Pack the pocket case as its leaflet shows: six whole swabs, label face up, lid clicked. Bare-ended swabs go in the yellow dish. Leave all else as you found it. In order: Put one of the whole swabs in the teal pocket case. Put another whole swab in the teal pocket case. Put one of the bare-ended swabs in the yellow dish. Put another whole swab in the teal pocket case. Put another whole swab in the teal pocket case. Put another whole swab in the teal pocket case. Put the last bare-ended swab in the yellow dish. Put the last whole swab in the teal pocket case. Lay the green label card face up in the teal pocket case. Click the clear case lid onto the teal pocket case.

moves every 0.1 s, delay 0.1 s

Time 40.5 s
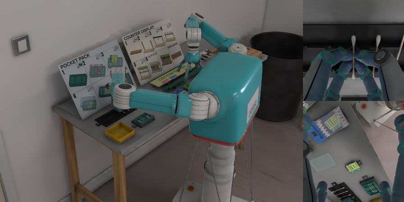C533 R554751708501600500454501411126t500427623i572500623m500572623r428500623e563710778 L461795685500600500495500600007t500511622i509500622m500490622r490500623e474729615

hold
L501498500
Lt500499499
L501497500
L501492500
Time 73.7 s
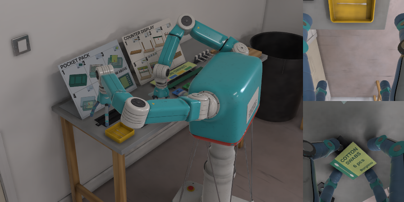C533 R514794695500600500573500432054t500466623i534500623m500534623r466500623e546699744 L453760623500600500600500505126t500572623i572500623m500427623r427500623e488713559

hold
hold
R500499500
R500497500
R501495499t500500501
R501494499
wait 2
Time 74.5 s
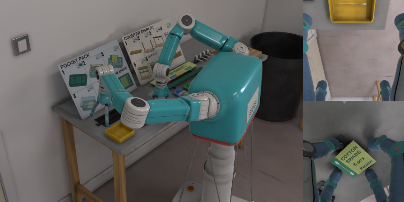C533 R514793695500600500573500432054t500466624i534500623m500534623r466500623e547698744 L453760623500600500600500505126t500572623i572500623m500427623r427500623e488713559

Rt500506499i496500500m500496500r504500500
Rt500507499i495500500m500495500r505500500
Ri495500500m500495500r505500500
Rt500501500i498500500m500498500r502500500
Rt500501500i498500500m500498500r502500500
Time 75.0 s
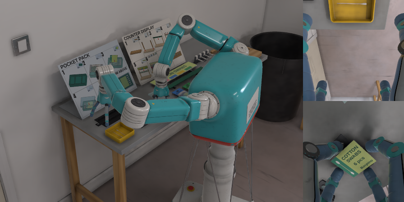C533 R514793695500600500573500432044t500472623i530500623m500530623r470500623e547698744 L453760623500600500600500505126t500572623i572500623m500427623r427500623e488713559

hold
R501498500
R501497500t500501500
R500495500
hold
R501497500i499500499m500498499r501500499
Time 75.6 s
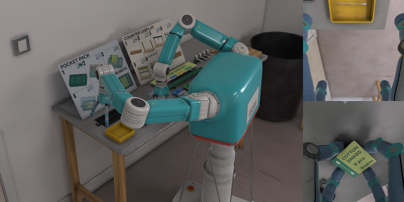C533 R514792695500600500573500432043t500473623i528500623m500529623r472500623e547698744 L453760623500600500600500505126t500572623i572500623m500427623r427500623e488713559

R501497500
hold
Ri499500500m500499500r501500500
hold
R501499499t500502499
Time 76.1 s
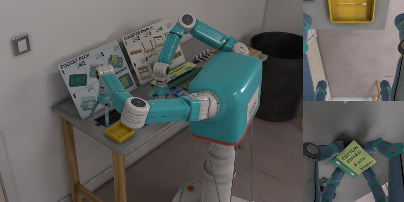C533 R514792695500600500573500432042t500473623i528500623m500528623r472500623e547698745 L453760623500600500600500505126t500572623i572500623m500427623r427500623e488713559

Re498510508
Re496523518
R500499500t500501500e496529522
R500499500500500501500e497531521
R500498499e497534518
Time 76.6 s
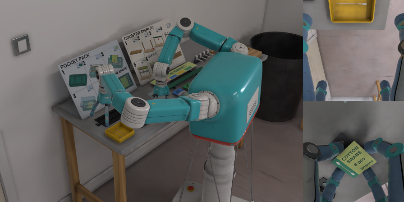C533 R514792695500600500573500432042t500473623i528500623m500529623r472500623e546709753 L453760623500600500600500505126t500572623i572500623m500427623r427500623e488713559

Re497537515
R500499499e498538514 Le500500500
R500498499e499533509
R500493500e500519505
R499488498e500503501
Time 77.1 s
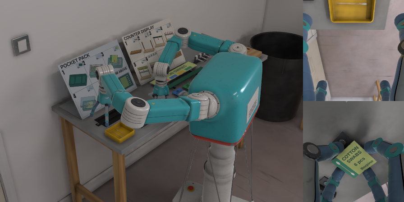C533 R514791695501600500573500432042t500473623i528500623m500529623r472500623e545724759 L453760623500600500600500505126t500572623i572500623m500427623r427500623e488713559

R495485492e497495493
R490484486e494493486
R485488479e490494476
R481493473
R477496469
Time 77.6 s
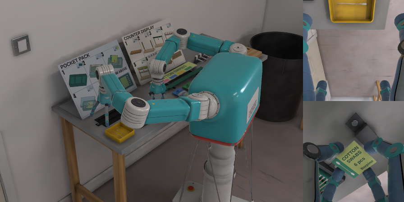C533 R509785688501600500573500432042t500473623i528500623m500529623r472500623e542723753 L453760623500600500600500505126t500572623i572500623m500427623r427500623e488713559

R476497467
R476498467
R477498469
R482498475e496508469
R491498487e498508484
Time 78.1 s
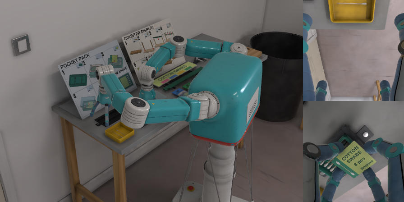C533 R496784671501600500573499432042t500473623i528500623m500529623r472500623e537725732 L453760622500600500600500505126t500572623i572500623m500427623r427500623e488713559

R498499496
hold
R501499500500499501500
hold
hold
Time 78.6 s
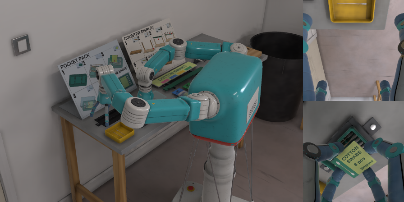C533 R495784669500600500574500433042t500473623i528500623m500529623r472500623e536726728 L453760623500600500600500505126t500572623i572500623m500427623r427500623e488713559

hold
R501499501500501500500 L501499499 B500500502
R501499502 L501499497500499500500 B500500506
R501499503500501500500 L502498494 B500500511
R502498503500501500500 L504498491500498500500 B500500515
R502498504500502500500 L504498490 B500501518
